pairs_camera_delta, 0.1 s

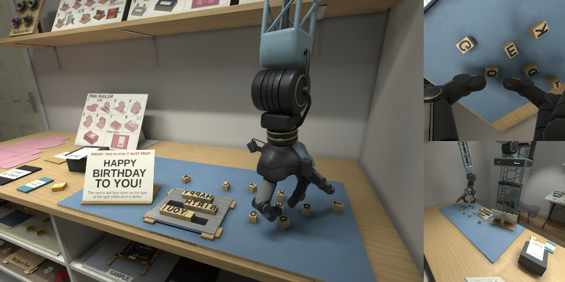R 170 160 505, 15 91 38, 85 -32 43, 27, tips 0 -26 158, 30 125 157, 0 24 160, -30 123 159. Camera 374, -3 -95 -31

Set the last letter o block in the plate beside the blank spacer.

position x=+1 y=+12 z=+4 rotation rx=+0.0 ry=-0.1 rz=-0.1 grip=-1 thumb thumb_x=+0 thumb_y=+0 thumb_z=+0 index index_x=+0 index_y=+0 index_z=+0 middle middle_x=+0 middle_y=+0 middle_z=+0 ring ring_x=+0 ring_y=+2 ring_z=-2
